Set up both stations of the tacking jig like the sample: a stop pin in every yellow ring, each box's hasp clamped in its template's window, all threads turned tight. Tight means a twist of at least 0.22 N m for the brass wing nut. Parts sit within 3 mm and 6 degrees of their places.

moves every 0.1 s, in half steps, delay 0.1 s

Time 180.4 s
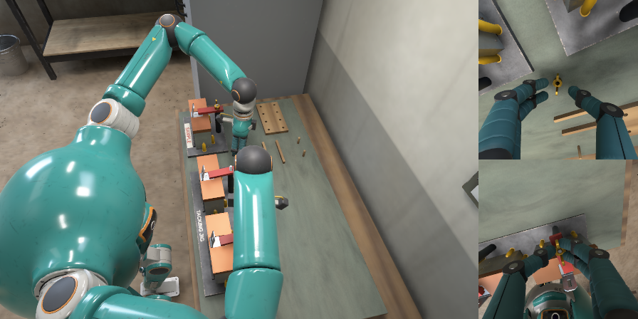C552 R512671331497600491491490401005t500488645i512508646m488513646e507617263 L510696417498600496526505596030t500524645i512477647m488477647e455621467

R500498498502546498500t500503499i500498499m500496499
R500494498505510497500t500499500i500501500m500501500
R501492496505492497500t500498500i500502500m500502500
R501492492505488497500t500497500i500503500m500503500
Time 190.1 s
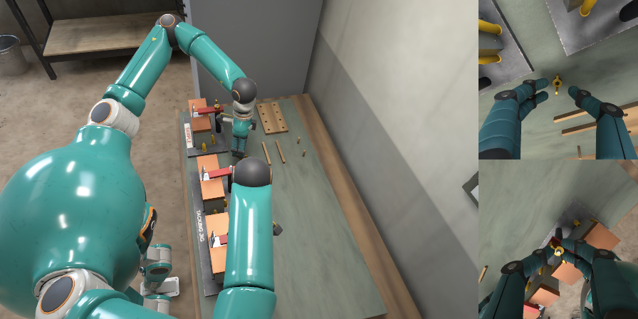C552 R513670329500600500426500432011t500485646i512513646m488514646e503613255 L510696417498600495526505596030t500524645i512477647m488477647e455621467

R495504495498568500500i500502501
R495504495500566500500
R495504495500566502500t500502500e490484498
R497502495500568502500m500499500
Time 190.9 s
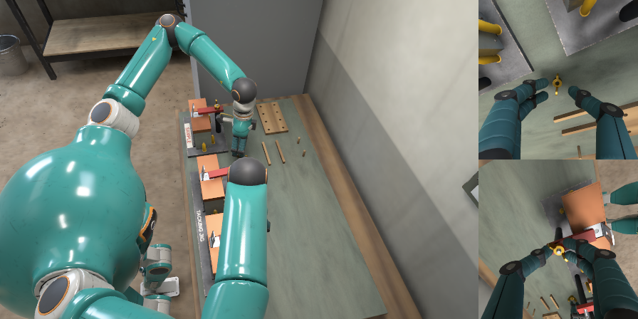C552 R511671329502600500401502517016t500483646i512515647m488518647e500608256 L510696417498600495526505596030t500524645i512477647m488477647e455621467

R496504497500536502500
R500500500500494500500t500504499i500499500m500496499
hold
hold
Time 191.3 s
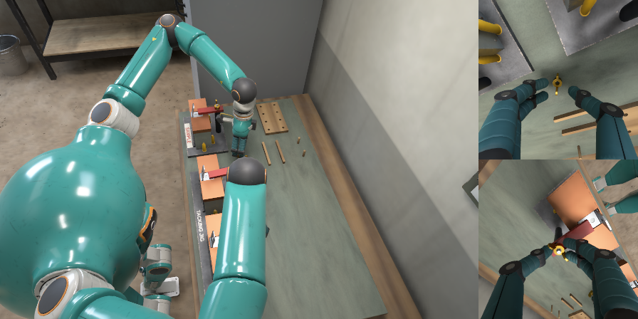C552 R511671329502600500405502531016t500483646i512515647m488518647e500607256 L510696417498600496526505596030t500524645i512477647m488477647e455621467

hold
hold
R500498498500478500500t500503499m500497499 L502518500
R500494498500460500500t500501500m500499500 L502536498498502500500t500496500i500504500m500504500
R500478500500470500500t500499500i500501500m500501500 L502540498t500495500i500505500m500505500
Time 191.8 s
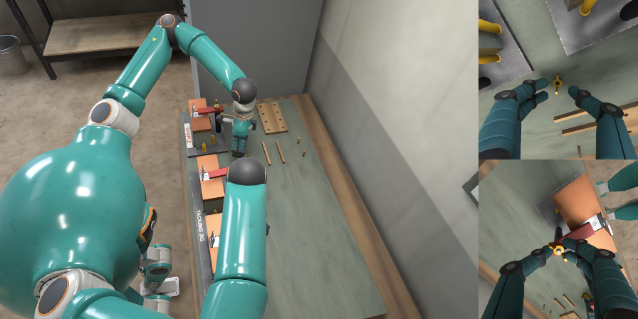C552 R511670329502600500403502525015t500484646i512515646m488517647e500608256 L510697417499600496526505596030t500524645i512477647m488477647e455621467

R504460501t500499500 L500532500t500495500i500505500m500505500
R522458502500508500500t500496500i500503500m500504500 L500518500t500495500i500505500m500505500
R544468503500522500500t500489500i500512500m500511500 Lt500495500i500505500m500505500
R572478504500536500500t500483500i500518500m500516500e504492523 L500502500t500495500i500505500m500505500
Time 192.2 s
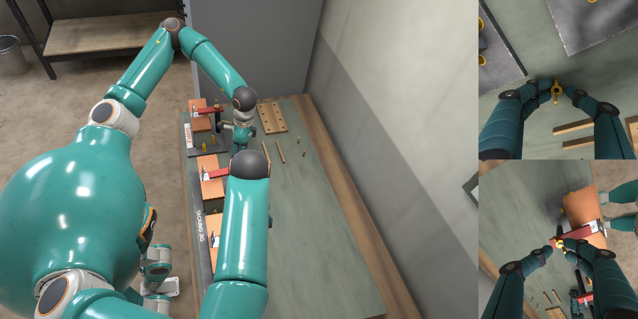C552 R513664329502600501401502514018t500482646i512516646m488519647e499607256 L510704417499600495527505596019t500519645i512483647m488482647e457623467

R594486506500546502500m500512500e510496534 Lt500495500i500505500m500505500
R604492508500550502500 Lt500495500i500505500m500505500
R608498506500552500500i500503500 Lt500499500i500501500m500506500
R607502506500550500500 Lt500494497i500504498m500504498
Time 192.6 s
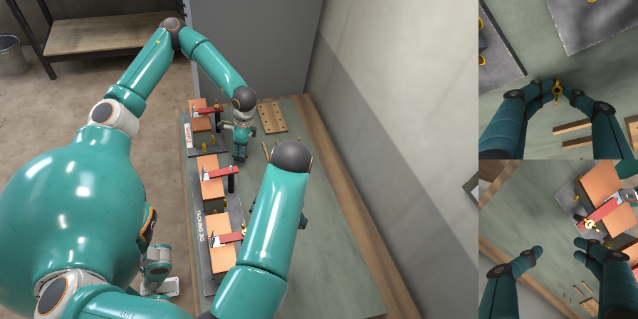C552 R535660331500600500413500549050t500466646i512533647m488533647e503608266 L510704417499600495527505596010t500515646i512488647m488487647e457623467

R594504506500546500500 Lt500488495i500508496m500507496
R572510504500536498500 Lt500484493i500512495m500510495
R550512503500524498500 L500498500
R524508502500512498500 L498478500m500510496
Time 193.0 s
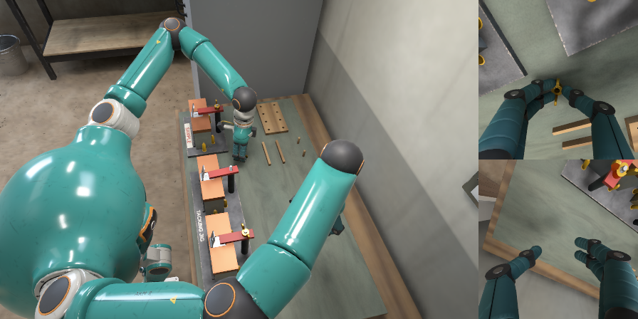C552 R553661332499600500431499573051t500465646i512533647m488533647e507611275 L510704417499600495527505596007t500513645i512489646m488489646e457623467

R508504501 L498454500
R500500500 L497430493500504500500
L498414486500512500500
L495406471500524500500e500468486
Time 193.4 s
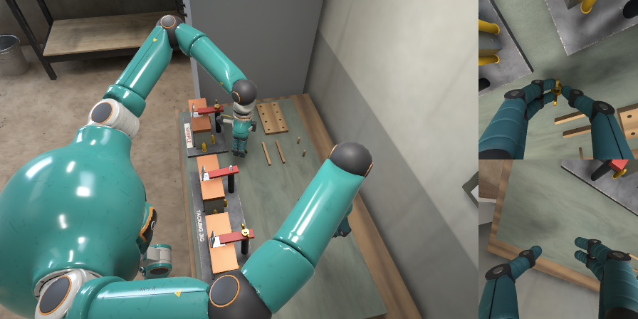C552 R555662332500600500434500575051t500465646i512533647m488533647e507612276 L510693416499600495529505595007t500513645i512489646m488489646e454620467

L489406456502536500500e510462477
L484414438502550500500e523464470
L483424424502562500500e533462461
L481440411500572500500
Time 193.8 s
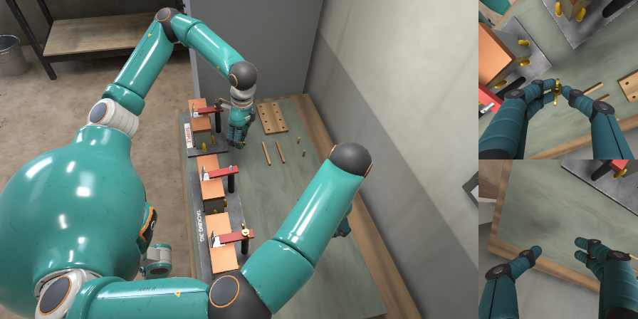C552 R555662332500600500434500575051t500465646i512533647m488533647e507611275 L507673405497600496557505582007t500513645i512489646m488489646e459612461

L478456405500578500500
L479474407500576500500
L480492415500568500500
L486508439500548502500
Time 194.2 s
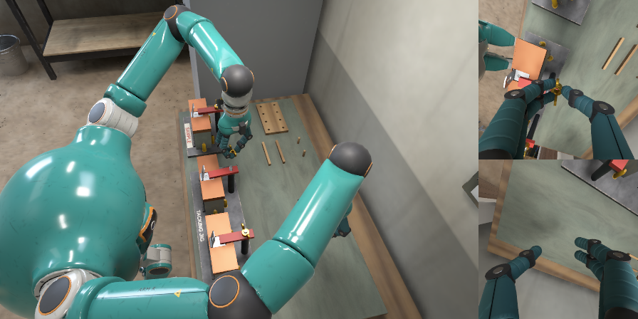C552 R555662332500600500434500575051t500465646i512533647m488533647e507611275 L503665385496600499592504539007t500513645i512489646m488489646e469607449

L492516466500528502500
L498514487
L499506496498504500500
L500500500
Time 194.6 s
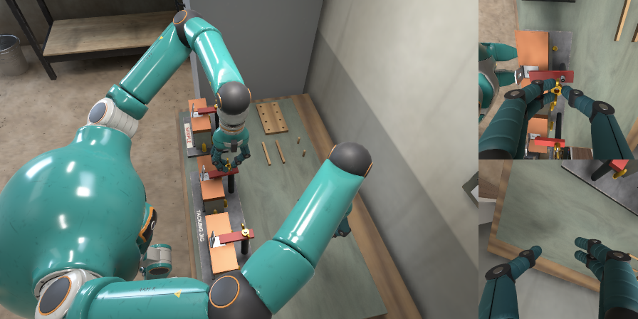C552 R555662332500600500434500575051t500465646i512533647m488533647e507612275 L502667378495600500598505521007t500513645i512489646m488489646e473607446

Le494492499
hold
hold
hold
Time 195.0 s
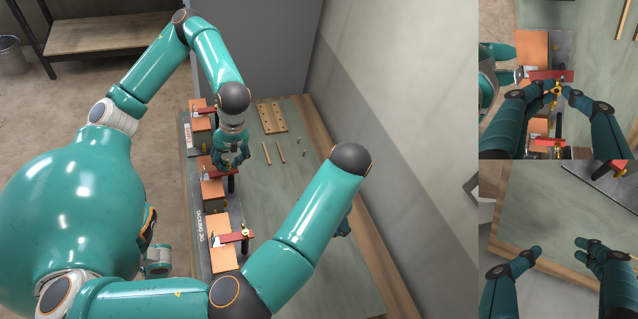C552 R555662332500600500434500575051t500465646i512533647m488533647e507612275 L502667378495600499598505521007t500513645i512489646m488489646e472606446

L501502504
L505502509
L504502511
L505504509
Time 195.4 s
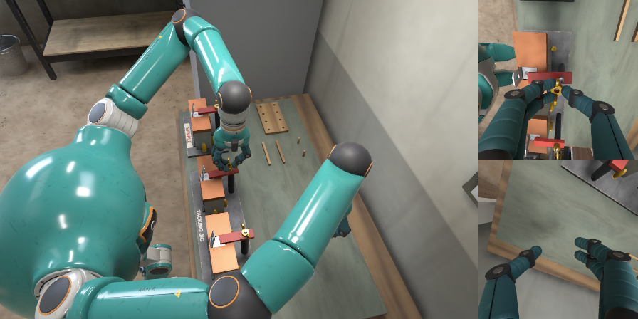C552 R555662332500600500434500575051t500465646i512533647m488533647e507612275 L502668379495600499598505521007t500513645i512489646m488489646e472607447

L505504509500500502500
L505502507
L503502507
hold
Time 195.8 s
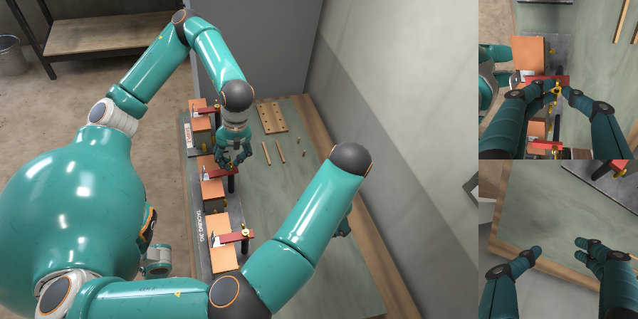C552 R555662332500600500434500575051t500465646i512533647m488533647e507612275 L503668381494600499598506521007t500513645i512489646m488489646e471608448

L500504502
L500508500
L500510500
L500512500
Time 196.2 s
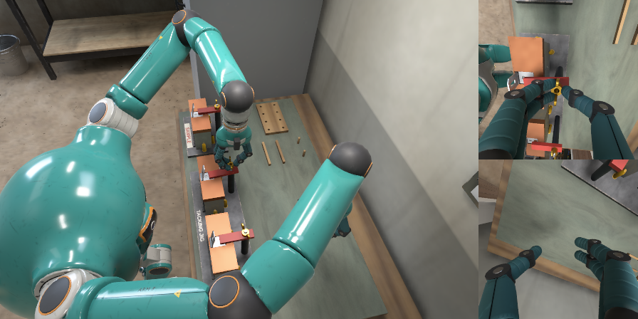C552 R555662332500600500434500575051t500465646i512533647m488533647e507612275 L503670381494600499598506521007t500513645i512489646m488489646e472609448

L500512500
L500510500
L500510500
L500508500
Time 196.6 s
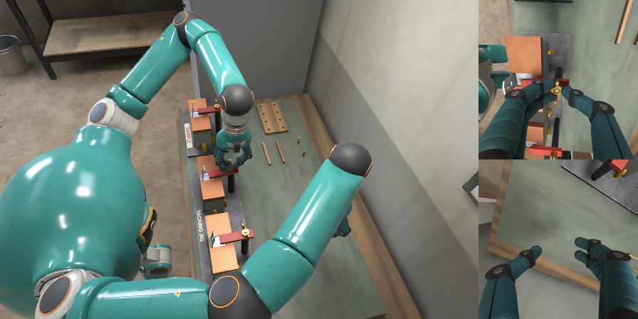C552 R555662332500600500434500575051t500465646i512533647m488533647e507612275 L503672381494600499598506521006t500513645i512490646m488489646e472609448

L500500500
hold
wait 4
L500500500500528500500
L500500498500558500500
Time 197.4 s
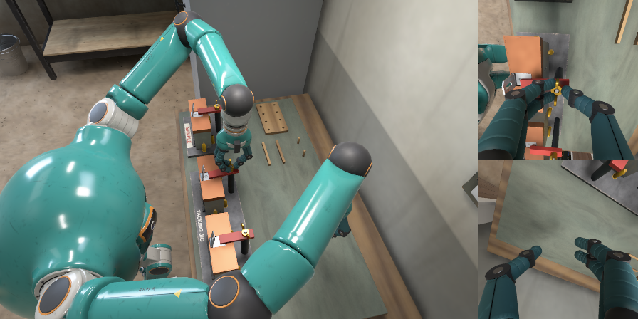C552 R555662332500600500434500575051t500465646i512533647m488533647e507612275 L503672381494600499598506521006t500513645i512490646m488489646e472609448

L500500498500580500500
L500500500500592498500e511510496
L498500500500592498500
L498500500500582500500t500489496i500507498m500508497
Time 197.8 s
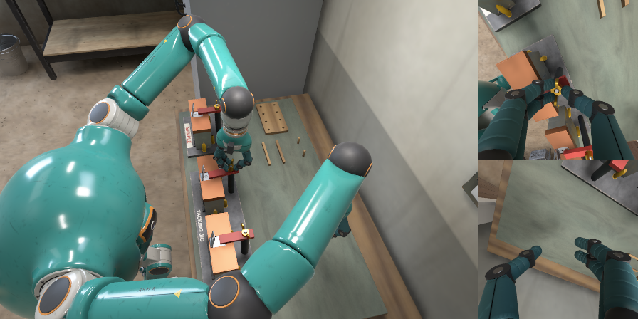C552 R555662332500600500434500575051t500465646i512533647m488533647e507611275 L503672381495600502594506467006t500513645i512490646m488489646e475612448

L500500500500550500500t500496499i500502499m500503499
L500498502498520498500t500501500i500499500m500499500
L498496502t500502500i500498500m500498500
L495496503498502500500t500503500i500497500m500497500
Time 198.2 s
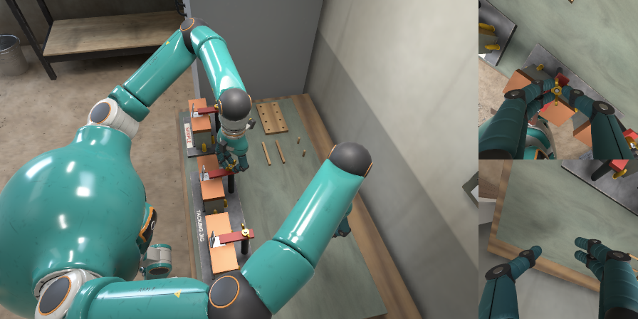C552 R555662332500600500434500575051t500465646i512533647m488533647e507611275 L503672380497600504574505433009t500514646i512488647m488488646e476613448

L493494503498502500500t500503499i500496500m500496500
L492496501498502498500t500511499i500487500m500488500
L492496501498502498500t500516499i500485500m500486500
L492496501t500511500
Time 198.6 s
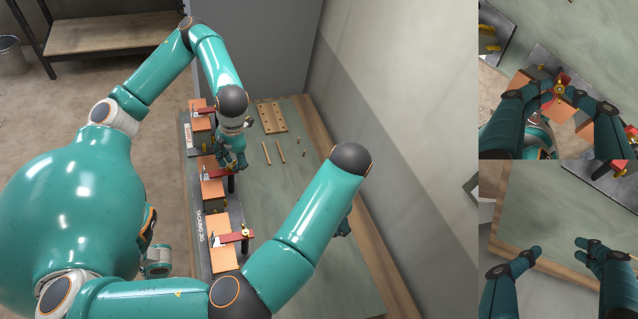C552 R555662332500600500434500575051t500465646i512533647m488533647e507611275 L501671381498600503573503431026t500523645i512480647m488480646e474613449

L492498501496502497500t500504500
L489498502m500497500
L487500504
L487500502498502500500t500499500
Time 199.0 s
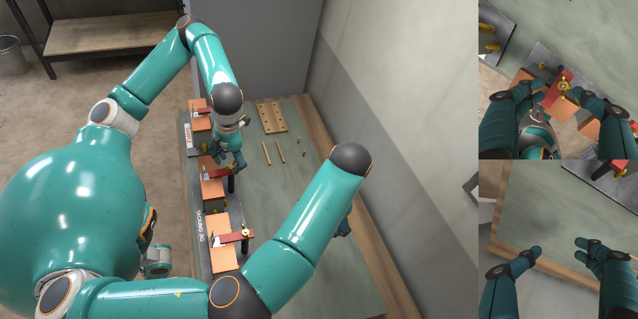C552 R555662332500600500434500575051t500465646i512533647m488533647e507611275 L499670381499600501572501430042t500531645i512471647m488471647e472613451

L492500501
hold
hold
hold
L490502500e494492501
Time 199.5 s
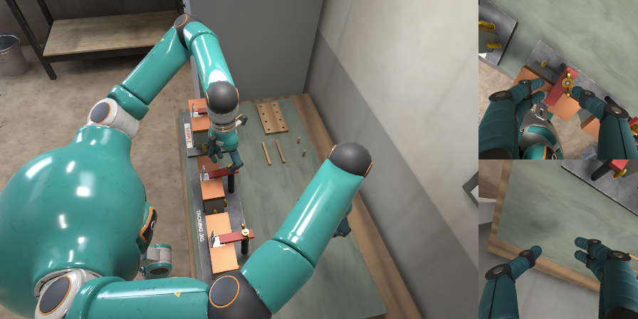C552 R555662332500600500434500575051t500465646i512533647m488533647e507611275 L498670381500600500571500430042t500530645i512471647m488471647e472613452

L478502500
L472500509
L474500520
L483500530
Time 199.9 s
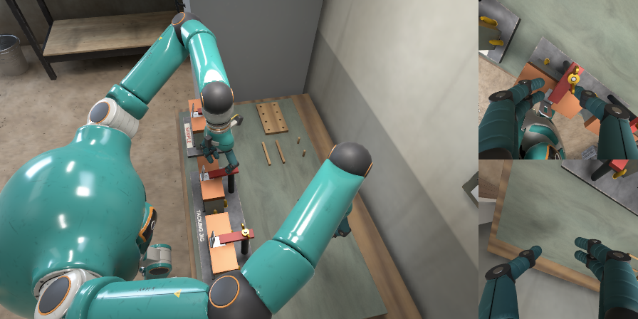C552 R555662332500600500434500575051t500465646i512533647m488533647e507611275 L494670382500600500571500430044t500532646i512471647m488471647e470612453

L494500534t500497500
L508500534t500496500
L521500532t500495499
L533500522
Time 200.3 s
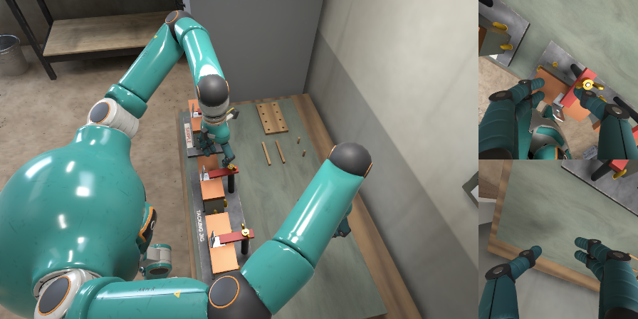C552 R555662332500600500434500575051t500465646i512533647m488533647e507611275 L493670389499600500571500429043t500531646i512471647m488471647e464615459

L539502509
L538502494
L531500483t500502501
L521500471t500503501
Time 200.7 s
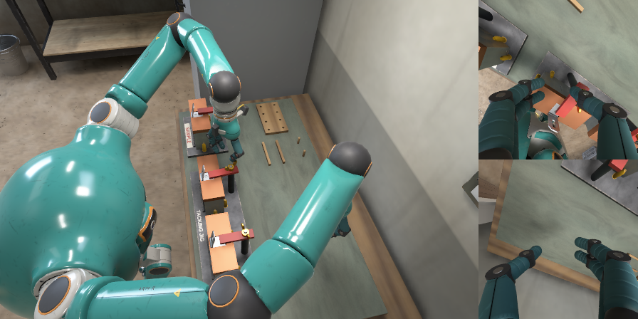C552 R555662332500600500434500575051t500465646i512533647m488533647e507611275 L500670390499600500571500430038t500526644i512471647m488471647e466615458

L508502465t500504501e523488473
L494500464t500505501
L483500469t500505501
L471500477t500505501
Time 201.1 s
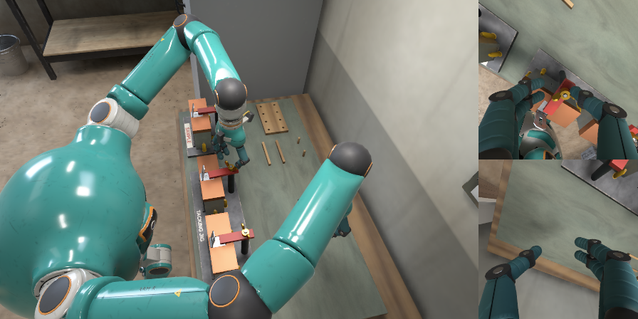C552 R555662332500600500434500575051t500465646i512533647m488533647e507611275 L502670384499600500571500430039t500528645i512471647m488471647e471614453

L466500488
L465500502
L467500513
L476500524t500498499
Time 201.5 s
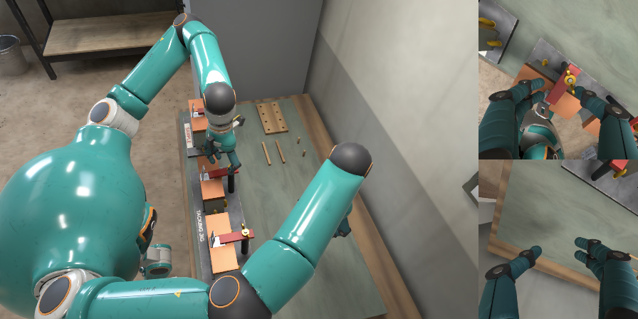C552 R555662332500600500434500575051t500465646i512533647m488533647e507611275 L495670381500600500571500430046t500534646i512471647m488471647e470613453

L486500532t500496499
L500502536t500495499
L512500535t500494499
L527500531t500494499
